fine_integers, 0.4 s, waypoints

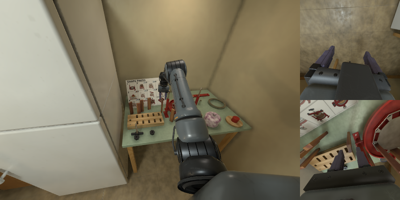R 109 -851 917, -1 12 -99, -100 -3 0, 38. L 350 160 692, 0 0 -100, 0 -100 0, 94. Base. Head -85 37. Camera 167 -87 1465, 6 -80 -60, -100 -8 0
10892,-85066,91722,-21925,21265,1367,3846,35016,15969,69152,-31411,4,0,9400,0,0,0,-14901,6461

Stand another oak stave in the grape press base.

10915,-85069,85446,-21905,21211,1423,3846,34976,15967,69161,-31417,1,2,9400,-2,-7,3,-14890,6467
